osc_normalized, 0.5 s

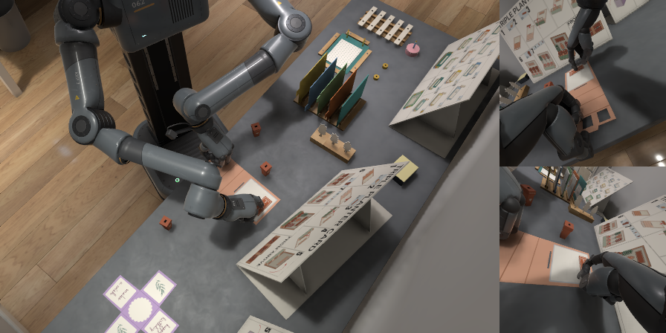R 653 -79 13, -1 -2 -100, 24 97 -2, 0, tips 35 77 95, 30 110 121, 6 40 64, -13 38 60. L 469 -57 7, -2 -9 -100, -90 -44 6, 1, tips 16 -22 109, 24 -36 77, 6 -44 74, -13 -40 66. Camera 1075 -305 1195, -40 24 -88, 52 85 0

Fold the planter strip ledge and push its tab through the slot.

[0.000, 0.000, 0.000, 0.000, 0.000, 0.000, 1.00, 0.000, 0.000, 0.000, 0.000, 0.000, 0.000, 0.000, 0.000, 0.000, 0.000, 0.000, 0.000, 0.002, 0.006, 0.013, 0.000, 0.000, 0.000, 0.99, 0.000, 0.000, 0.000, 0.000, 0.006, -0.019, 0.000, 0.000, 0.000, 0.000, 0.000, 0.000]
